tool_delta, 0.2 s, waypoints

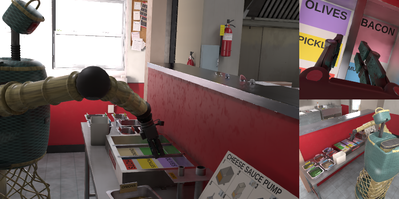R 63 536 1578, 37 92 9, 24 0 -97, 39. Camera 630, 1 17 99, 100 -4 0

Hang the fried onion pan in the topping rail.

R503502489500500500500
